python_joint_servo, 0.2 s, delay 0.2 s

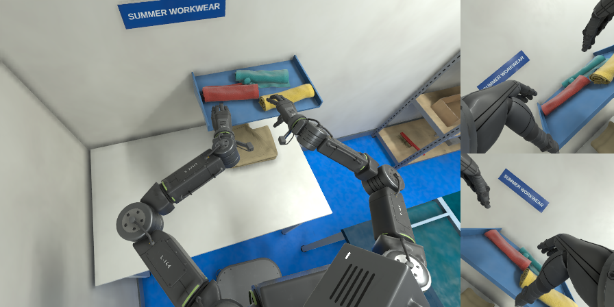R joints 66 36 -58 105 21 -62 57, 650 -95 515, 54 17 -82, 82 10 56, 81, tips 13 -10 103, 18 89 104, 3 89 106, -11 90 102, -23 88 86. L joints 83 38 -80 105 23 -64 74, 644 85 514, 54 -10 -84, -84 7 -54, 81, tips 12 11 103, 18 -89 104, 3 -89 105, -10 -90 102, -24 -88 86. Torso joints 941. Base. Camera 162 216 1214, 44 -15 -88, -22 -97 6
right.servo_j([1.149, 0.630, -1.004, 1.826, 0.374, -1.077, 0.998])
right.gripper.move(0.081)
right.move_thumb(0.013, -0.010, 0.103)
right.move_index(0.018, 0.089, 0.104)
right.move_middle(0.003, 0.089, 0.106)
right.move_ring(-0.011, 0.090, 0.102)
right.move_little(-0.023, 0.088, 0.086)
left.servo_j([1.449, 0.664, -1.390, 1.837, 0.398, -1.113, 1.286])
left.gripper.move(0.081)
left.move_thumb(0.012, 0.011, 0.103)
left.move_index(0.018, -0.089, 0.104)
left.move_middle(0.003, -0.089, 0.105)
left.move_ring(-0.010, -0.090, 0.102)
left.move_little(-0.024, -0.088, 0.086)
torso.move(0.941)
base.move(0.000, 0.000, 0.000)

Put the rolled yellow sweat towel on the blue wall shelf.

right.servo_j([1.150, 0.622, -1.007, 1.804, 0.377, -1.064, 0.992])
right.move_thumb(0.013, -0.010, 0.104)
right.move_middle(0.003, 0.089, 0.105)
right.move_ring(-0.010, 0.090, 0.102)
right.move_little(-0.024, 0.087, 0.086)
left.servo_j([1.447, 0.656, -1.392, 1.815, 0.400, -1.100, 1.281])
left.move_thumb(0.012, 0.010, 0.103)
left.move_little(-0.023, -0.087, 0.087)
base.move(-0.040, 0.000, 0.000)
